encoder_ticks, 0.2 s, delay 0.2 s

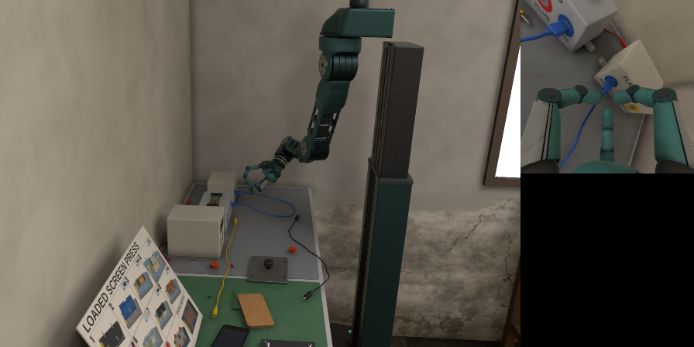R joints 69 17 66 43 -111 -15, 385 -289 75, 80 5 -59, 27 -92 27, 20, tips 0 -18 136, 16 9 136, -16 9 136. Torso joints 758. Base. Camera 235 1624 791, 5 -94 -33, -100 -6 3
2836,2247,2801,2542,780,1873,20,0,-18,136,16,9,136,-16,9,136,758,0,0,2048

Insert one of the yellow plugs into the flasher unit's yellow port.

2838,2240,2813,2548,780,1875,20,0,-18,136,16,9,136,-15,9,136,758,0,0,2048
